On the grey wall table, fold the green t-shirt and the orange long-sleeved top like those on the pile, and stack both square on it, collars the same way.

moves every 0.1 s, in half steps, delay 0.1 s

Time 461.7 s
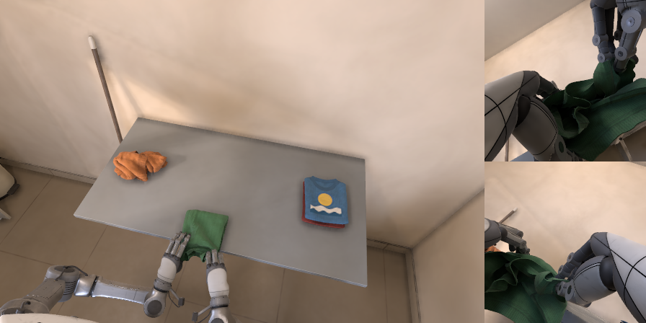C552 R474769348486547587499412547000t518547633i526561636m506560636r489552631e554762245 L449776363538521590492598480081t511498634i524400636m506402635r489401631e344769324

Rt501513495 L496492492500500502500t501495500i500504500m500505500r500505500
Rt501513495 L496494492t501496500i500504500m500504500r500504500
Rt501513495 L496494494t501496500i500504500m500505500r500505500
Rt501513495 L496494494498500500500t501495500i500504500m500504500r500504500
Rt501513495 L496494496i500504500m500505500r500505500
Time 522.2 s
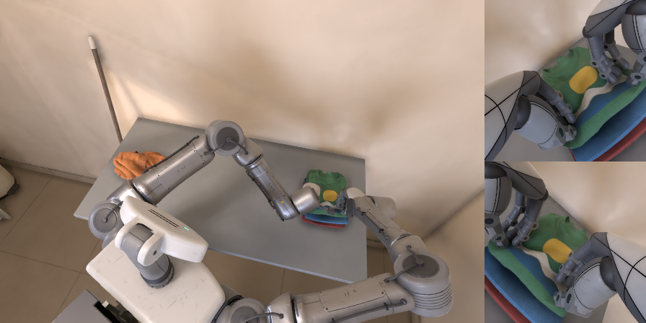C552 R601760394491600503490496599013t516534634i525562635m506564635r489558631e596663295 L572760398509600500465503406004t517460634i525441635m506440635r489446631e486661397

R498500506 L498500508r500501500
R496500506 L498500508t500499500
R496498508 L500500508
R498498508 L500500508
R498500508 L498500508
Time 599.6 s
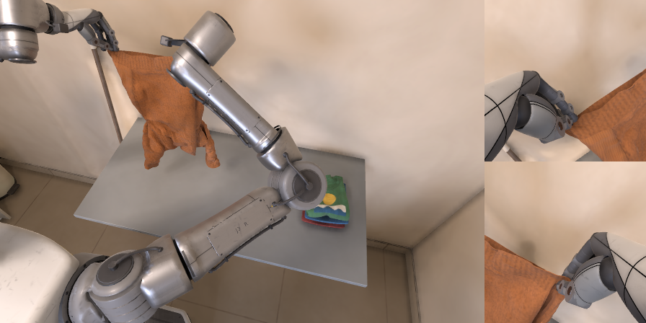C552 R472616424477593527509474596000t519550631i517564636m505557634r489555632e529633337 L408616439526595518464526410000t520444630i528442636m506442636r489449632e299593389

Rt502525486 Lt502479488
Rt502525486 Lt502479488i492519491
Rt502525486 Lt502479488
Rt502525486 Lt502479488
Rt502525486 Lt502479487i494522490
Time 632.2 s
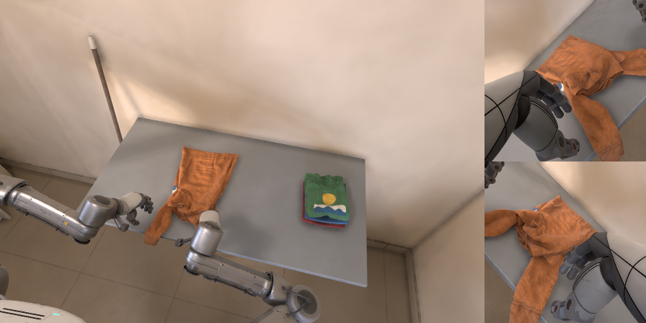C552 R472748363500600500497500600043t514521634i525580635m507580635r489581632e542737298 L410748379500600500453500412042t514479634i525420635m507420635r489419631e311677366

hold
R496504500t500501500r500499500 L502506498t500499500i500501500
R494518506t500505500i500497500m500499500 L508520500502498500500
R491530510502498500500t500502500i500499500r500498500 L514530501t500498500r500501500
R491534512502496500500t500505500i500497500m500498500 L516534503502496498500t500499500i500501500m500501500
R489536509502496500500t500499500i500499500m500499500 L516534503502496498500t500499500r500502500
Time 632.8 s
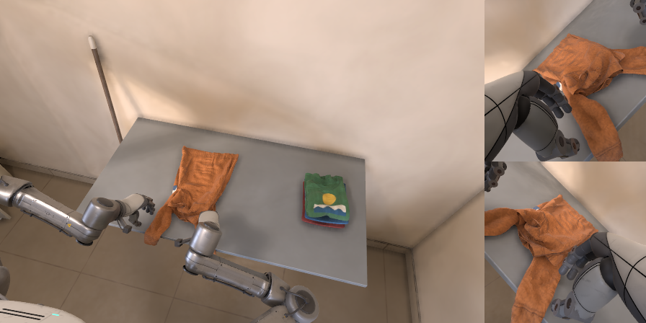C552 R470752364500600501496499600039t514524634i525578635m506579635r489580632e541739297 L411752379500600501453501411041t514478634i525421635m507420635r489420631e313680367

R489534509504496500500t500502500r500499500 L514534501502496498500t500494499i500503500m500502500
R489534509504496500500t500506499i500496500m500498500r500498500 L514534501504496498500t500498500i500501500m500501500
R489534509504496500500t499500500i501500500m500500501 L514534501t500498500i500501500r500501500
R492534508i500501500m500499500 L512534501502498500500t500502500m500501500e521526509
R494532504i500502500 L508534500
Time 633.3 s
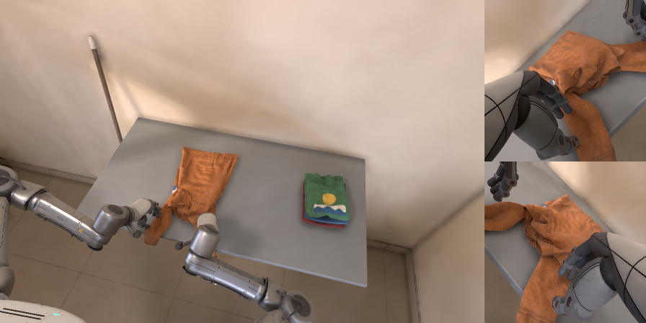C552 R468761367500600503492497600032t515528634i525575635m506577635r489578632e539745295 L415762380501600503457503410036t514475634i525423635m507422635r489422631e318689370

R496532500 L504532498
R496534500 L500534498
R498526500 L500526500
hold
R500502498 L500502498
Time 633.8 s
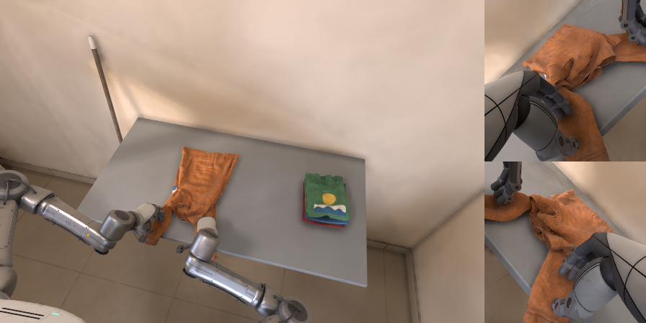C552 R467770368500600503492497600037t514524634i525577635m506577635r489578632e537749291 L417770381501600503457503410037t514476634i525423635m506423635r489422631e320696371

hold
hold
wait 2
R498500498
L500502498
R498502498 L500504498
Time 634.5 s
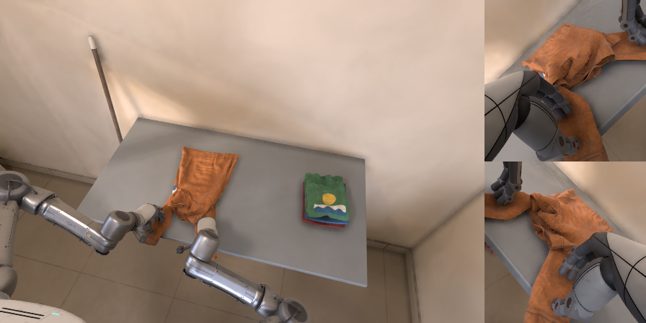C552 R467771368500600504492496600037t514524634i525577635m506577635r489578632e537750291 L417771381501600503457503410037t514476634i525423635m506423635r489422631e320697371

hold
R500500498 L498502498
R500500498 L498502498
R500502498 L500504498
L500504498
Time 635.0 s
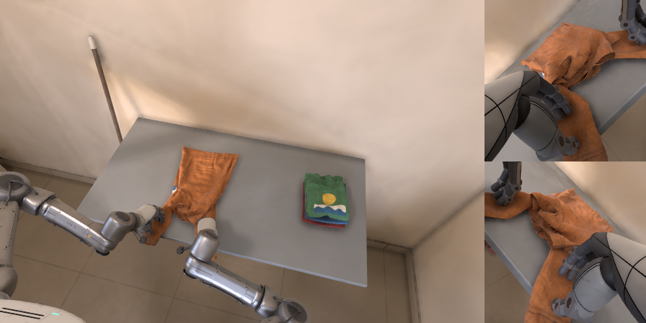C552 R467772368500600504492496600037t514524634i525577635m506577635r489578632e537750291 L417772381501600503457503410037t514476634i525423635m506423635r489422631e321698371

L500504498
R498502500 L498506498
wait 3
Rt500501500i500499500m500499500r500498500 Li500501500m500501500r500501500
R500500500t500504500r500496500 L500506500t500498500i500502500r500504500
R500502500t501513498i499494499m500497499r500495500 Lt501487498i499507499m500504499r500506500
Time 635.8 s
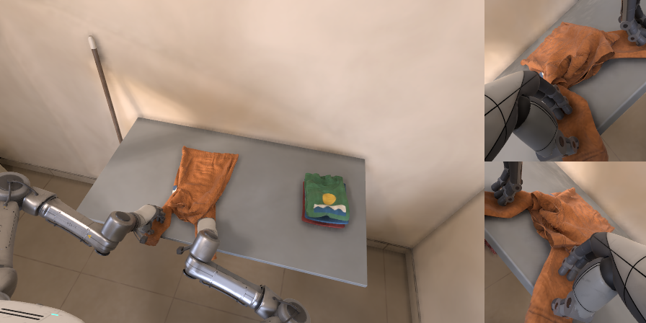C552 R467772368500600503492497600037t514524634i525577635m506577635r489577632e537750291 L417772381501600503457503410037t514476634i525423635m506423635r489422631e321698371

R500502502t502524493i499487497m500493498r500496500 L500506500t502475493i499514496m500507498
Rt503533488i498481495m500489497r500497500 L502504502t504464487i498519494m500510497r500504500
R500502502t502526489i499484495m500490497r500496500 L502504502t502472489i499516495m500510497r500504500
R498500502t500514495m500493499r500496500 L500502500t500484494i499510497m500508499r500504500
R498500500t499508498i499492498r500495500 L500502498t500488496i499511497r500504500
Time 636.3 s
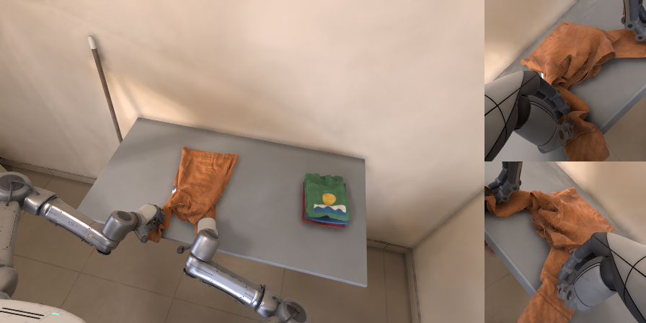C552 R467773369500600503492497600000t519550627i524564633m506566632r489571632e537750291 L417773382501600503457503410001t519451627i524436632m506432632r489429631e321698371

R498502500t499506499m500498501r500496500 L500502500t500489496m500505500r500504500
R500504502t499504499i499492498r500495500 L500504500t499491497i499511497r500505500
Rt498502500i500493499r500496500 L500506502t499493498
R500504502t498501501r500497500 Lt499493498i499510498r500503500
R500506502t499503499i499493498m500499500r500498500 L502506502t500491497i499511497m500505500r500502500
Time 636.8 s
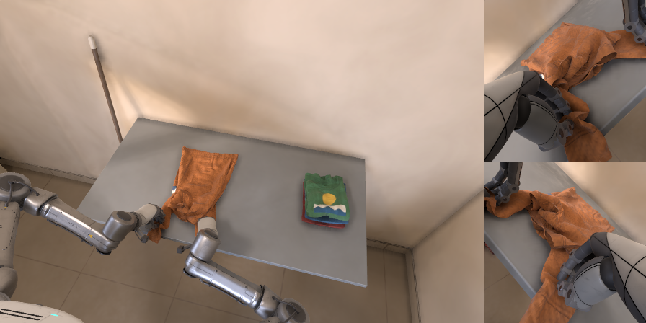C552 R467773370500600504492496600000t519550629i524563634m506563633r489564632e536751291 L417773382501600504457504410000t519451629i524436634m507435633r489436631e321698371

R500506502t499506498i499493498m500498500r500498500 Lt500487495i498513496m500506499r500502500
R500506502t500508497i499492497m500497500r500498500 L500506502t501483492i498514494m499507498r500502500
R500506504t501515493i499488495m500495499 L500506502t501481491i498516494m499507498r500502500
Rt501519491i498486494m500495498 L500506502t502479490i498517493m499508497r500502500
R500504502t502521490i498484494m500495498r500499500 L500506502t502478489i497518493
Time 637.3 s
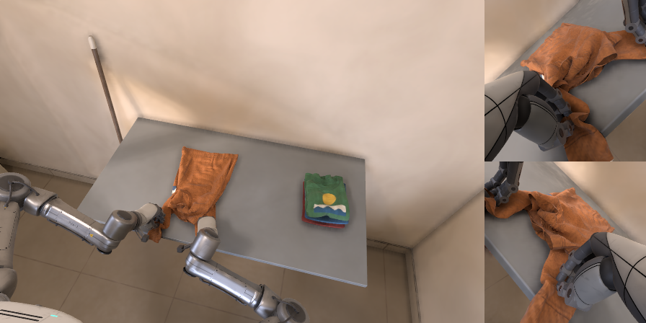C552 R467773371500600504492496600000t519549630i525561634m506560633r489561632e536751291 L418773383502600504457504410000t518452630i525438634m506438634r489439631e321698371

R500504502t502521489m499495498r500499500 L502506502t502477489m500508497
R500506502t502522489i497483493m499494498r500498500 Lt502477489r500501500
R498506502t502522489i497483493r500498500 L500504502t502476488i498519492m500508497
Rt502521489i497482492m500495498r500498500 Lt502476488r500502500
R500506500t502520489i497481492m500495498r500498500 L500506502t502476488i497520492
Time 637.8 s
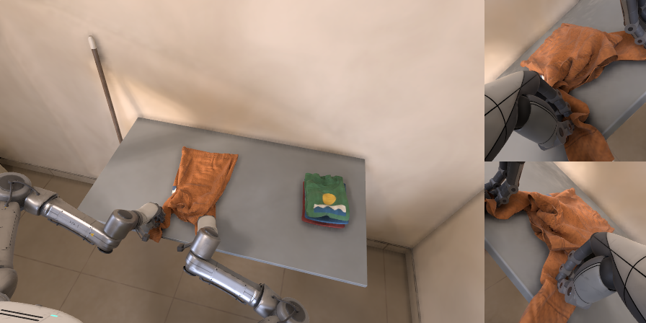C552 R467773371500600504492496600000t519553629i525562635m506557632r489559632e536750292 L418773383501600503457504410000t518452630i525437635m506439634r489441631e321698371

Rt501518490i495481492 Lt502476488m500509496
R498504498t501518490m500496499r500498500 Lt502476488
Rt501518490i495481492 Lt502475487r500501500
Rt501518490i496479491m500497499 Lt502475487i497520491
R502506498t501518490 Lt502475487
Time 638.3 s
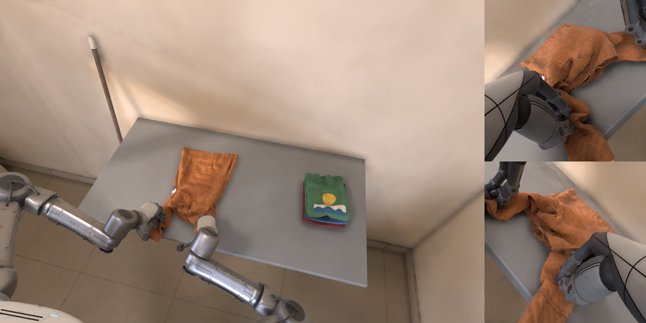C552 R466773371499600504492496600000t520556628i525562635m506554632r489556632e536750292 L418773383502600503457504410000t518452631i525438635m506439634r489443631e322698371

Rt501518490m500497499r500499500 Lt502475487
Rt501518490 Lt502475487
Rt501518489i500477490 Lt502475487
Rt501519490 Lt502475487
Rt501519490 Lt502475487m500509496
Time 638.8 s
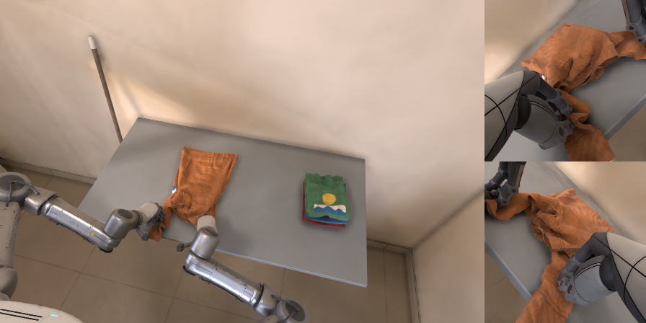C552 R466773371499600504492496600000t520556629i519563635m506552631r489555632e536750292 L418773383502600504457504410000t518452631i526438635m506439634r489443631e321698371

Rt501519489 Lt502475487
Rt501519489 Lt502475487
R502500498498498500500t501519489 L498498498t502475487
R504488498t501519489 L494484498500504500500t502475487
R506474498498496500500t501519489 L492470500500506500500t502475487
R506466498t501519489 L492460500500506500500t502475487
R510470497500492498500t501519489 L486464501500510500500t502475487
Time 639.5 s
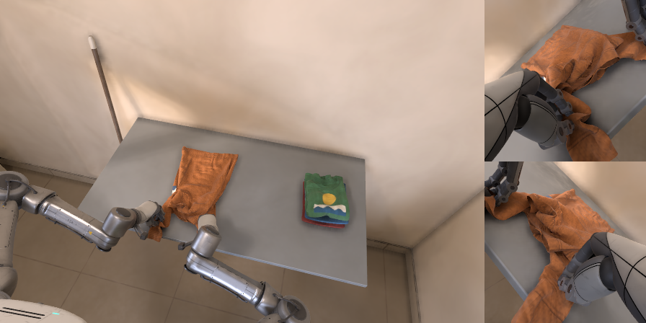C552 R468769371499600503490497599000t520556629i519564636m506551631r489555632e537747293 L417769384502600503455504411000t518452631i526438635m506439634r489443631e319694371

R520480497500486500500t501519489 L476476507500516500500t502475487
R524488499500486500500t498489506i506497500m501504504r500496500 L473486508498516500500t502475487
R514494499500492500500t498490506i506495500m501503504r500500499 L484494505t502475487
Ri505494499 L496498500500502500500t502475487m500510496
Ri501491499r500502500 Lt502475487
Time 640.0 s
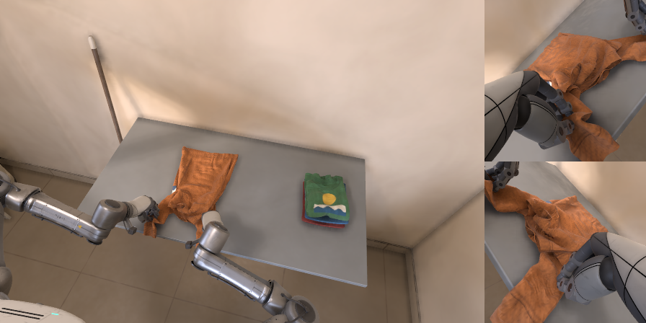C552 R471766371500600503481497598000t519553632i524564637m506553634r489553632e542743291 L413764385502600502446503416000t519451631i526438635m506439634r489443631e312690368

Rt499498500i499494498m500502501 L500498498t502475487r500501500
Rm500502501 Lt502475487i495521491
Rt499498501 Lt502475487
R498498498t499499501i499495498 Lt502475487
R496494502500506500500t499495501i500497499m500505501r500503500 Lt503474487
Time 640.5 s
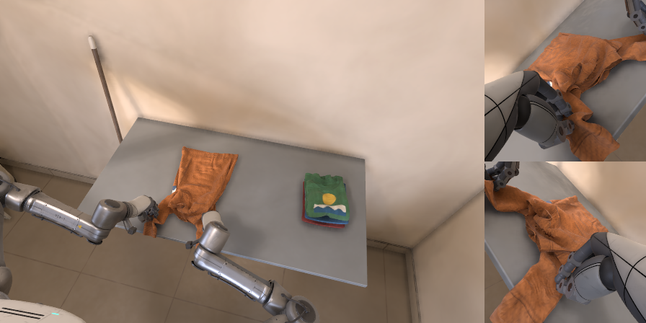C552 R471766371500600503481497598000t519551633i525561636m506552634r489555632e542743291 L413764385502600503446503416000t518452631i525438636m507439635r489444631e312690368

R494492504500510500500t499493501m500506501 Lt503474487
R490490505502512500500t498488501i500500499m500510501r500507500 Lt503474486i497522490m499511495
R490490505502514500500t498491502i499498500m500506502r500502500 Lt503474486r500501500
R492490504500514500500t499492501i500503500m500506501r500504500 Lt503474486i498523490
R492492504500512500500i500502500 Lt503474486
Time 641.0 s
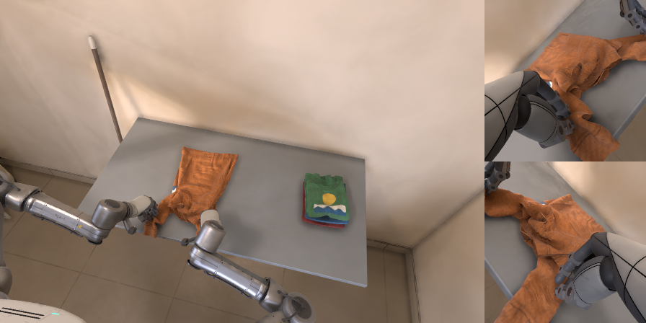C552 R470764373500600504490496599002t517542634i525560636m506560635r489560632e539745294 L413764385502600503446503416000t518451631i520437636m507440635r489444631e312690368

R492496504500510500500t499495500i500505500m500505500r500506500 Lt503474486
R490500503500508500500t500499500i500501500m500501500r500502500 Lt503474486
R490502503500508500500t500497500i500503500m500503500r500504500 Lt503474486
R490502503500508498500t500499500i500501500m500501500r500501500 Lt503474486
R490502501500506500500t499496500i500505500m500504500r500505500 Lt503474486
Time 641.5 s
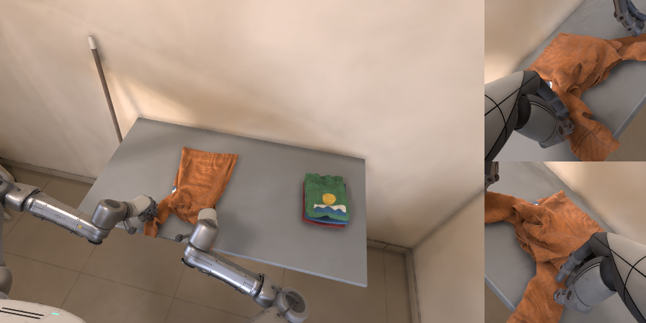C552 R468764374500600503499497600011t516537634i525564636m506564636r489565631e535746298 L413764385502600503446503416000t518452631i519437636m507440635r489445631e312690368

R492502502500506500500t500499500i500501500m500501500r500501500 Lt503474486
R492500502502508500500t499496500i500504500m500504500r500504500 Lt503474486
R492502504502506500500t499494500i500506500m500506500r500506500 Lt503474486
R494508502500504500500t499491500i500509500m500509500r500509500 Lt503474486
R498514500t498490500i500510500m500510500r500510500 Lt503474486
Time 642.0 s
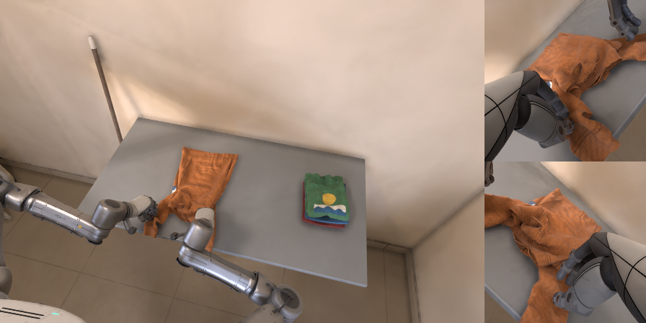C552 R465765375500600504505496600021t515532634i525569636m506569636r489570631e532748301 L413764385502600503446503416000t518452631i519437636m507440635r489445631e312690368

R500518496 Lt503474486
R498518496 Lt503474486
R498516498 Lt503474486
R498514500 Lt503474486
R500508498 Lt503474486
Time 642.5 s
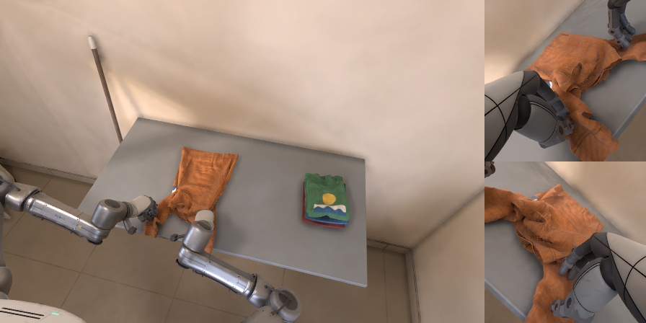C552 R465769375500600503506497600041t514522635i525579636m506579636r489580632e531751299 L413764385502600503446503416000t518452631i519437636m507440635r489445631e312690368

Lt503474486
Lt503474486
Lt503474486
Lt503474486
R500500498 Lt503474486
R500502498 Lt503474486
Lt503474486
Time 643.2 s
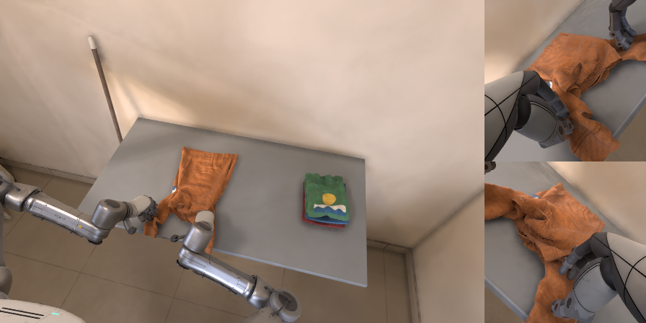C552 R465770375500600503506497600041t514522635i525579636m506579636r489580632e531751298 L413764385502600503446503416000t518452631i519437636m507440635r489445631e312690368

R498500498 Lt503474486
R498500498 Lt503474486
R500502498 Lt503474486
Lt503474486
Lt503474486
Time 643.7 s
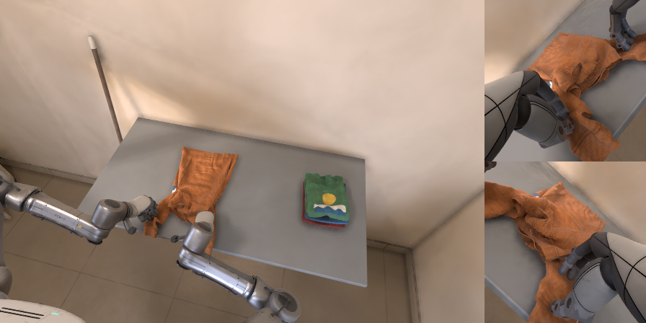C552 R465771375500600503506497600041t514522635i525579636m506579636r489580632e531752298 L413764385502600503446503416000t518452631i519437636m507440635r489445631e312690368

R500500500 Lt503474486
Lt503474486
R498500498 Lt503474486
Lt503474486
Lt503474486
Lt503474486
Lt503474486
R500500498 Lt503474486
R500502498 Lt503474486
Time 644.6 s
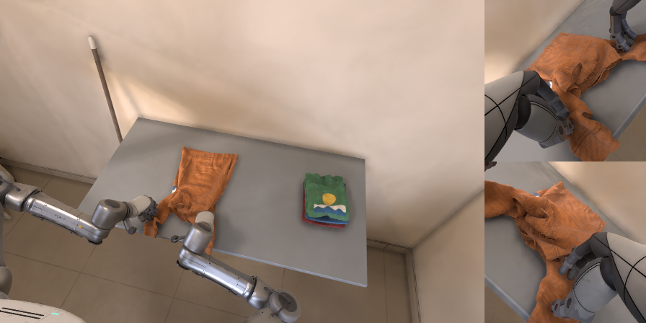C552 R465772375500600503506497600041t514522635i525579636m506579636r489580632e531752298 L413764385502600503446503416000t518452631i519437636m507440635r489445631e312690368

R500502498 Lt503474486
R500502498 Lt503474486
Lt503474486
Lt503474486
Lt503474486
Lt503474486
Rt500500499 Lt503474486
Lt503474486
Rt500502500i500498500m500498500r500498500 Lt503474486
R500502500t500502500m500499500 Lt503474486
Rt501509499i499495499m500497499r500495500 Lt503474486
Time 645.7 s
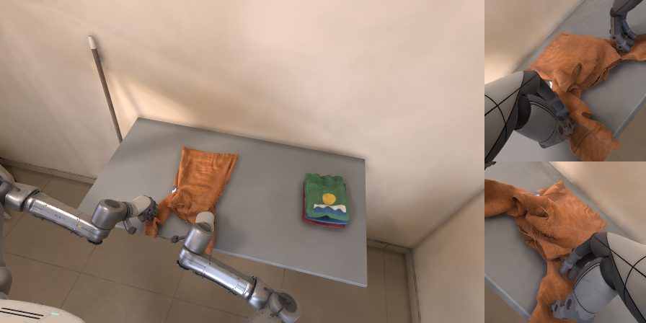C552 R465772375500600503506497600040t514522634i525578636m506579636r489579632e531752298 L413764385502600503446503416000t518452631i519437636m507440635r489445631e312690368

Rt501515497i499492498m500496498r500494500 Lt503474486
Rt501519496i499490498m500494499 Lt503474486
Rt501515496i499491498m500495499r500496500 Lt503474486
R500500498t500507499m500496500r500496500 Lt503474486
R500502498t499499501i500498500r500496500 L500498496t503474486
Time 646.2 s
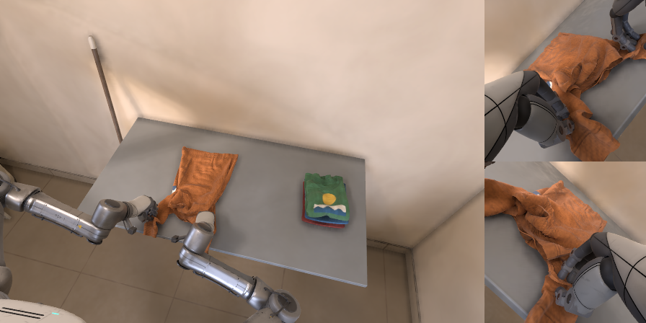C552 R465773376500600503506497600012t517541630i524567633m506572634r489572632e531752298 L413764385502600503446503416000t518452631i519437636m507440635r489445631e312690368

Rt498495502i501501501r500496500 Lt503474486
Rt498494502r500497500 Lt503474486
R498502498t498494502i501502501m500499501r500497500 Lt503474486
Lt503474486
R500504498t499495502i500502501 Lt503474486
Rt499494502i500503501m500501501r500502500 Lt503474486
Rt498492502i500505501m500503501r500506500 Lt503474486
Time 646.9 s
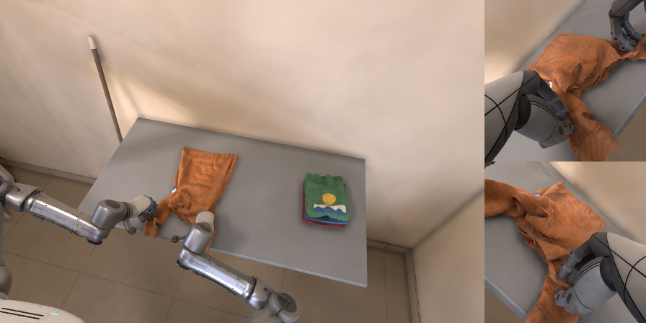C552 R465773376500600504506496600016t516537632i525568635m506570635r489566632e530752298 L413764385502600503446503416000t518452631i519437636m507440635r489445631e312690368

R500504498t498490502i500506501r500508500 Lt503474486
Rm500504500 Lt503474486
Rt498490501i500504500 Lt503474486
R500504496t498489501 Lt503474486
Rt498489501i501502500 Lt503474486
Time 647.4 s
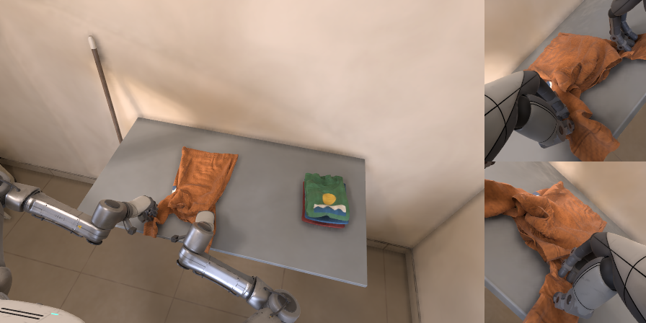C552 R465772376500600504506496600027t515531633i524574635m506575635r489574632e530752298 L413764385502600503446503416000t518452631i519437636m507440635r489445631e312690368

Rt499495501i501499500m500498500r500499500 Lt503474486
Rt500503500i500498500m500499500r500496500 Lt503474486
R500504498t501513498i499493499m500497499 Lt503474486
Rt502522494i498488497m500494498 Lt503474486
R500502500t503527490i498485495m500492497r500498500 Lt503474486
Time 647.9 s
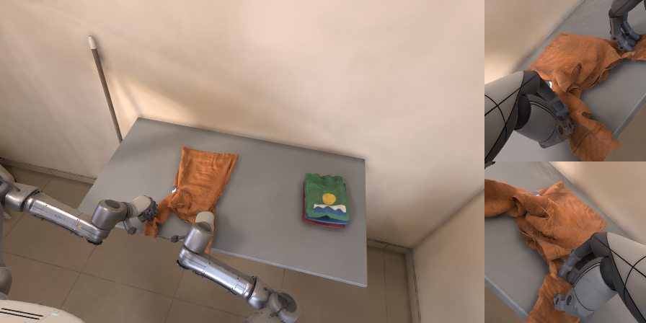C552 R465772376500600503506497600021t516535633i524571635m506573635r489571632e530752298 L413764385502600503446503416000t518452631i519437636m507440635r489445631e312690368

Rt501519493m500493498r500497500 Lt503474486
R500500498t499506499i500495499m500496500r500496500 Lt503474486
R500502498t498500501i500497500m500499501 Lt503474486
Rt498496502i500498500m500500501r500497500 Lt503474486
R500504498t498494503i500499501m500500501r500497500 Lt503474486
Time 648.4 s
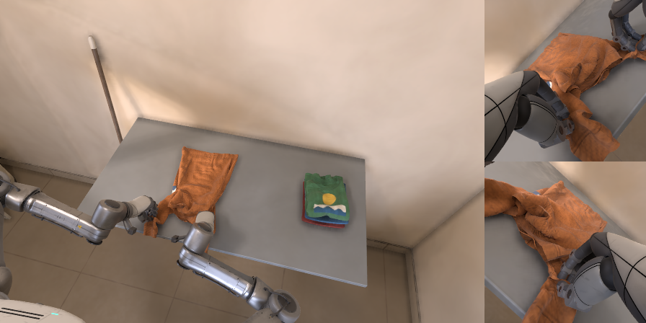C552 R465773376500600504506496600000t519549629i524564633m506565633r489566632e530752298 L413764385502600503446503416000t518452631i519437636m507440635r489445631e312690368

Rt498493503i501501501m500501501 Lt503474486
Rt498494502i501502501r500498500 Lt503474486
Rt498495502r500498500 Lt503474486
Rt498494502i500503501m500502501r500501500 Lt503474486
Rt498492502r500503500 Lt503474486
R500504500t498491502i501503501r500504500 Lt503474486
Rt499493502i501502501m500500501r500502500 Lt503474486
Rt499498501m500501501r500498500 Lt503474486
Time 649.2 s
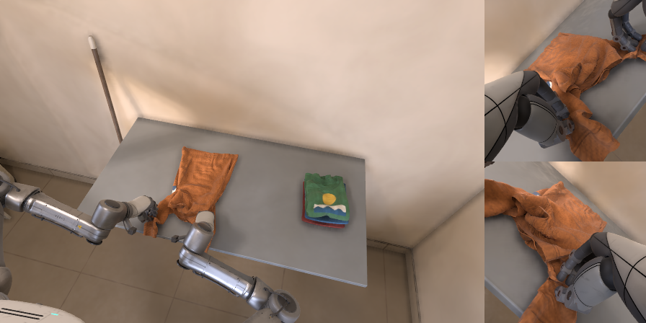C552 R465773376500600504506496600009t517541632i524565634m506566634r489566632e530752298 L413764385502600503446503416000t518452631i519437636m507440635r489445631e312690368

Rt500505499i499497499m500499500r500496500 Lt503474486
Rt501511497i499494498m500498499 Lt503474486
Rt501515495i499491497m500496498 Lt503474486
R502504500t501517493i499490497m500495498 Lt503474486
Rt501519491i499488496m500494498r500499500 Lt503474486
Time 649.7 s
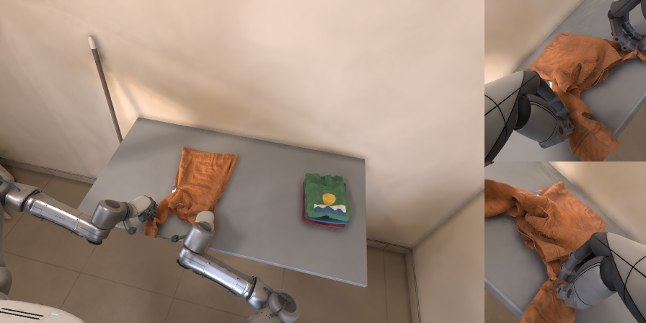C552 R465773376500600504506496600000t518547631i524562634m506564634r489563632e530752298 L413764385502600503446503416000t518452631i519437636m507440635r489445631e312690368

Rt502522489i498486495m500494498 Lt503474486
R500504498t502524488i498485494m500494498r500498500 Lt503474486
R500506500t502525487m500494498 Lt503474486
Rt502525487i497484493r500498500 Lt503474486
R500504500t503525487m500494498 Lt503474486
Rt503526487i497483494r500498500 Lt503474486
Rt503525487i498482493 Lt503474486
Rt503526486m499493497 Lt503474486
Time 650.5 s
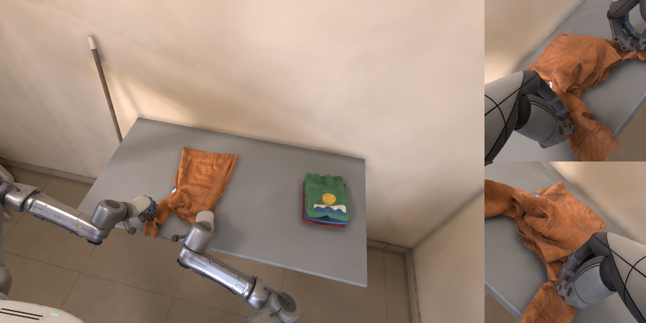C552 R465773377500600504506496600000t518548631i524562634m507560633r489559632e530752298 L413764385502600503446503416000t518452631i519437636m507440635r489445631e312690368

R500506498t503527486i498482492r500499500 Lt503474486
Rt503527486 Lt503474486
Rt503527486m500493497 Lt503474486
Rt503526486r500499500 Lt503474486
Rt503526486 Lt503474486
Rt503526486i495482493m500492497 Lt503474486
Rt503526486 Lt503474486
Rt503526486 Lt503474486
R500504498t503527485i495482492r500499500 L498498500t503474486
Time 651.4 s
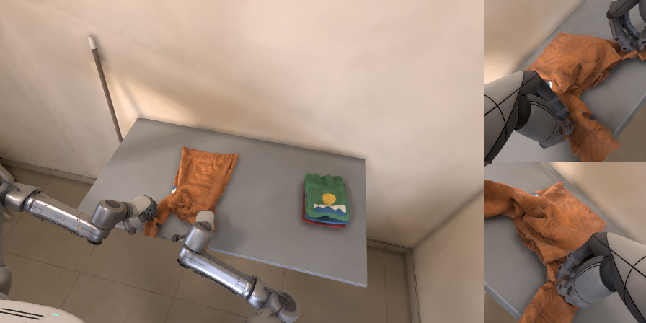C552 R465773377500600504506496600000t518549632i526560635m506559634r489557632e530752298 L413764385502600503446503416000t518452631i519437636m507440635r489445631e312690368

R504494498498496498500t503528485 L492496502500506500500t503474486
R506484498498492498500t503528485i496481492 L486492503500510500500t503474486
R508474498498492500500t503528485i499480491 L482490505502510500500t503474486
R508472496498492500500t503528485i500479491 L480490505502510500500t503474486
R516478497500486500500t503528485 L480492507500512500500t503474486
